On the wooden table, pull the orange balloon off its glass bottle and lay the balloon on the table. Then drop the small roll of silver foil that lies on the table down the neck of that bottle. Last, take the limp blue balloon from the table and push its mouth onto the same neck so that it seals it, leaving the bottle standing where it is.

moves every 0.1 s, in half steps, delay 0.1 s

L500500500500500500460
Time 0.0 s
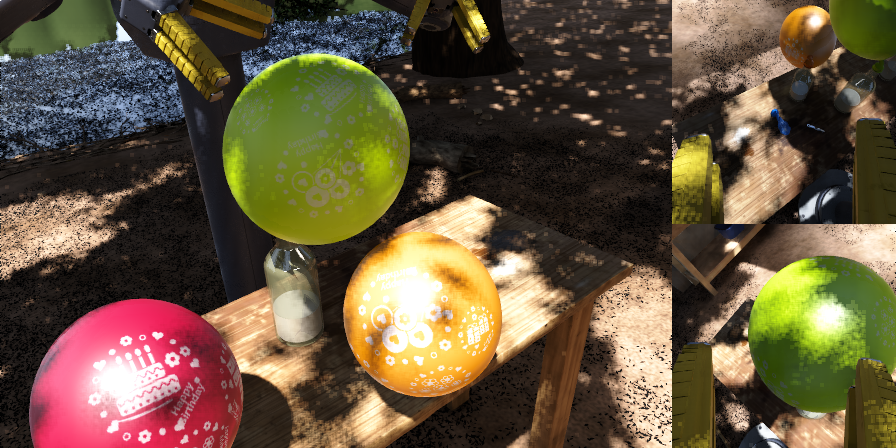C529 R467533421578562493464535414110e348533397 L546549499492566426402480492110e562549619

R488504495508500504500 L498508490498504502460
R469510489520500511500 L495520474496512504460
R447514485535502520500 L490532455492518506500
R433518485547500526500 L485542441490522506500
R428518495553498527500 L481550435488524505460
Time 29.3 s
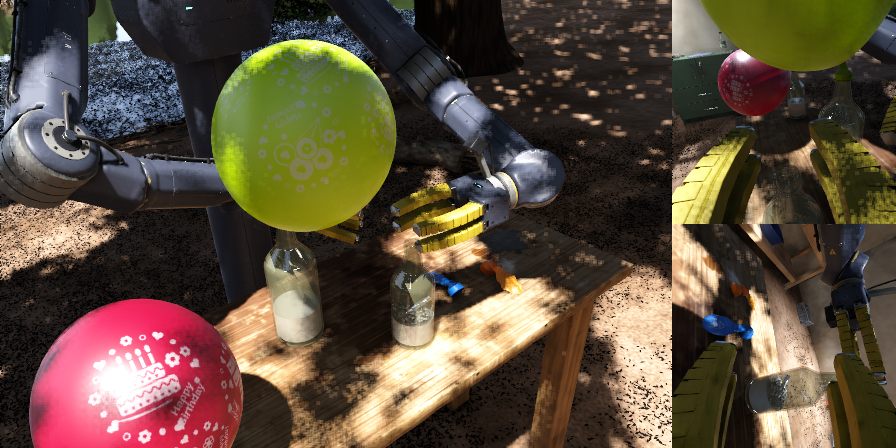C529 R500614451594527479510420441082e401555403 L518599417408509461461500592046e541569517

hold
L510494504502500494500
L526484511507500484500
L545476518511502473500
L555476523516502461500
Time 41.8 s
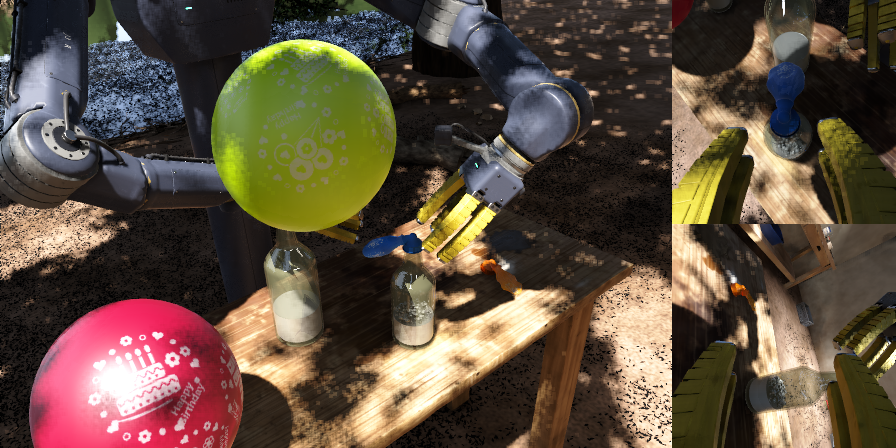C529 R500614451594527479510420441082e401555403 L528602416437578503504500600060e548537496

L575500476480490453500
L583492472478490449500
L596472468478490451500
L588460470482492461500
L565468479487494471500
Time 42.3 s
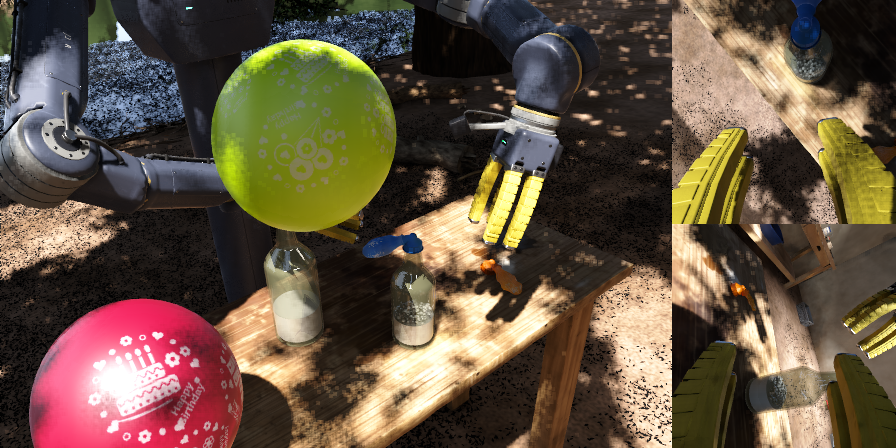C529 R500614451594527479510420441082e401555403 L550597410472595484499516599060e558529504

L539482488493496484500
hold
hold
hold
L507500526499510488500
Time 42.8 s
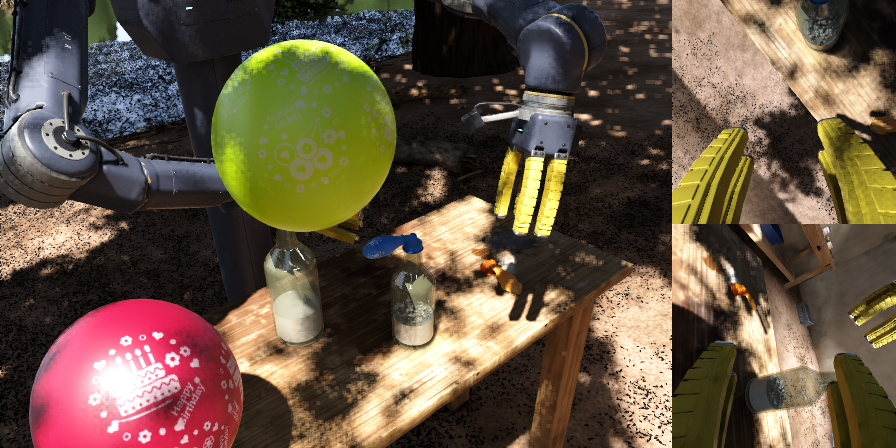C529 R500614451594527479510420441082e401555403 L556594408481596480499521598060e560525505

L515502557495520476500e543498560
L526502587494528466500e562494591
L531504602494534460500
L533502608492538456500
L531502608494536456500
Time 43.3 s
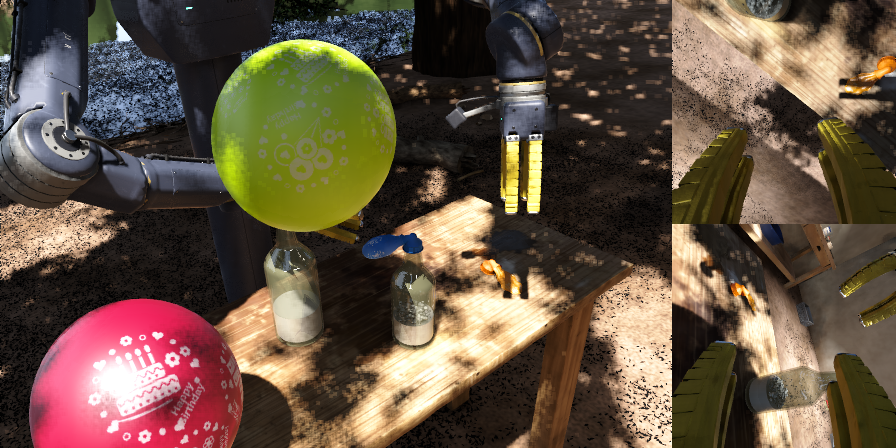C529 R500614451594527479510420441082e401555403 L562595426503597477526522594060e571524521

L526502589496530464500
L517502563497522474500
L510500533499512486500
L503500512
hold
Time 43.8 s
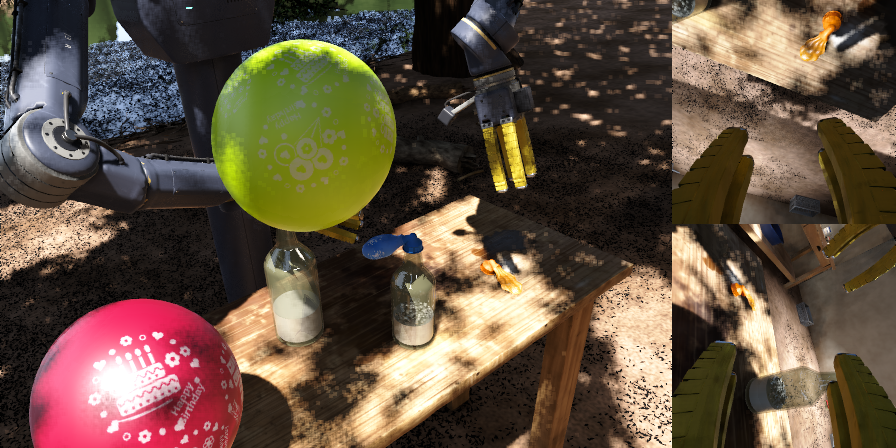C529 R500613451594527479510420441082e401555403 L566595443521593470549517586060e580519540

hold
hold
hold
hold
hold
